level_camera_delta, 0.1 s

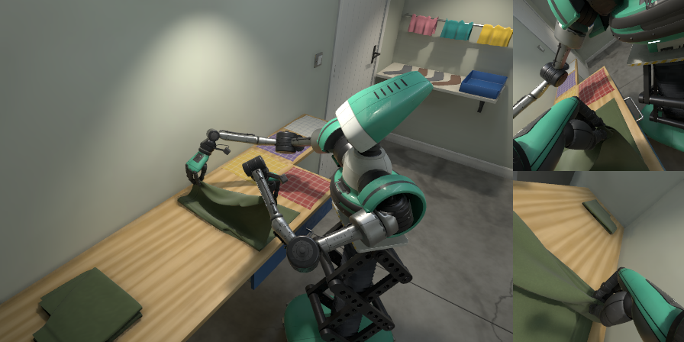R -248 957 1335, -8 100 6, -62 0 -79, 1, tips 16 34 125, 22 50 126, 4 50 127, -12 47 122, -28 49 109. L 68 861 1104, 1 100 -1, -52 0 -85, 0, tips 16 -41 125, 21 -55 127, 1 -51 125, -13 -47 122, -28 -49 109. Base. Camera 1924, 1 56 83, 100 -1 0

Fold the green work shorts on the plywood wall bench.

R498501498500500500499t504541478i496475487m502486492r500500499l500500500 L498500498500500500500t505459476i497528487m503511494r500500500l500500500 B497499501
